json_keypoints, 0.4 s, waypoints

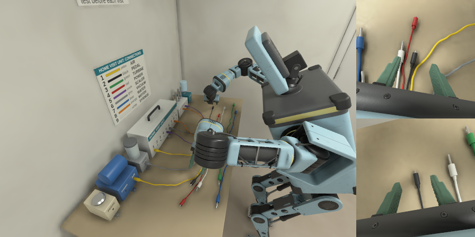R 506 -412 71, 2 -64 -77, -100 -4 1, 56. L 446 258 71, 18 63 -75, 96 -28 0, 56. Base. Camera 283 758 729, 35 -75 -56, -93 -37 -9
{"right": {"points": [503.9, -334.8, 162.7, 544.4, -410.5, 70.6, 468.2, -413.5, 71.2]}, "left": {"points": [424.0, 182.6, 161.9, 482.8, 247.8, 71.6, 409.3, 268.9, 71.4]}, "base": [0.0, 0.0, 0.000]}

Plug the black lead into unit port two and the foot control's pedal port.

{"right": {"points": [505.1, -342.7, 152.7, 528.6, -419.1, 60.7, 486.4, -420.8, 61.0]}, "left": {"points": [427.4, 192.0, 156.8, 467.6, 262.4, 66.3, 430.6, 273.0, 66.3]}, "base": [0.0, 0.4, 0.000]}
